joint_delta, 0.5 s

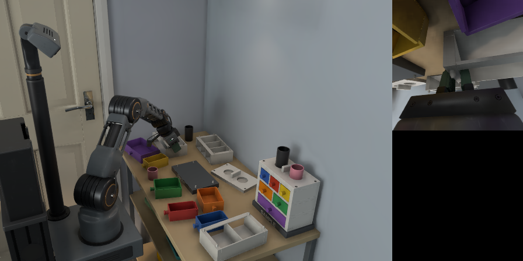R joints -44 40 84 -30 42 68, 526 359 46, 45 -3 -89, 7 100 0, 14. Torso joints 371. Base. Camera -142 -1053 870, 44 79 -42, 88 -47 2

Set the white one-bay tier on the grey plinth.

R505468502519522473496 B500500500
